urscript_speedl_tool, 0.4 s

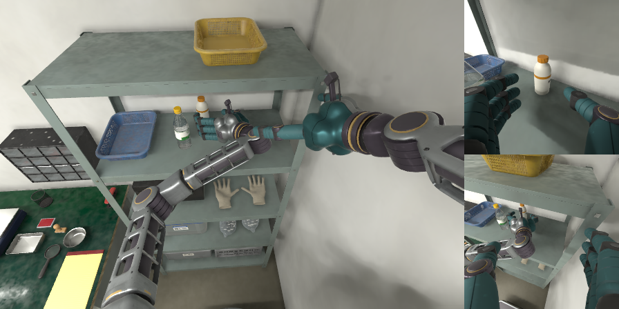R 188 418 544, -30 50 81, 92 -7 38, 202, tips 0 -119 232, 37 116 235, 0 116 235, -37 116 235. L -92 653 867, -54 30 79, 82 -1 57, 110, tips 0 71 232, 37 -68 235, 0 -68 235, -37 -68 235. Camera 2125, 0 72 69, 100 0 0

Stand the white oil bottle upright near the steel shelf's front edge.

speedl(in_tool([0.000, 0.000, 0.000, 0.00, 0.00, 0.00]), a=5) # right
rq_move(0) # right
set_thumb([0.000, 0.000, 0.000]) # right
set_index([0.000, 0.000, 0.000]) # right
set_middle([0.000, 0.000, 0.000]) # right
set_ring([0.000, 0.000, 0.000]) # right
speedl(in_tool([0.000, 0.004, 0.065, 0.00, 0.00, 0.00]), a=5) # left
rq_move(116) # left
set_thumb([0.000, 0.000, 0.000]) # left
set_index([0.000, 0.000, 0.000]) # left
set_middle([0.000, 0.000, 0.000]) # left
set_ring([0.000, 0.000, 0.000]) # left
